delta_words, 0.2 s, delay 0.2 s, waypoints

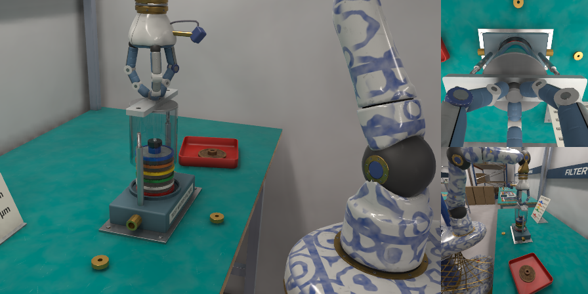R -121 214 827, 1 100 1, -70 1 -72, 16, tips 0 -16 145, 14 8 145, -13 8 144. Base. Camera 475, 2 36 93, 100 -5 0

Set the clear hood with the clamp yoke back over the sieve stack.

R right 1 down 42 tipnear 1 close 14t500517491i480486486m520488486 B499500500
